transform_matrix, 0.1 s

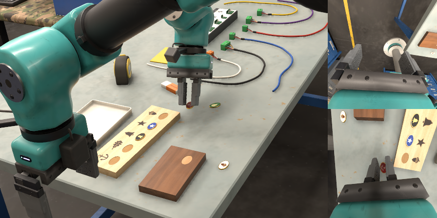R 683 -48 880, -14 48 -86, 96 28 0, 17. L 629 418 1004, 0 0 -100, 0 -100 0, 94. Camera 198 801 1452, 47 -72 -52, -86 -50 -9
right matrix: -0.238 0.961 -0.141 0.683 0.831 0.276 0.482 -0.048 0.502 -0.003 -0.865 0.880; gripper: 0.017
left matrix: 1.000 -0.001 0.001 0.629 -0.001 -1.000 0.000 0.418 0.001 0.000 -1.000 1.004; gripper: 0.094

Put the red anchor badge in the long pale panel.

right matrix: -0.158 0.983 -0.091 0.702 0.846 0.182 0.501 0.010 0.509 0.002 -0.861 0.883; gripper: 0.014
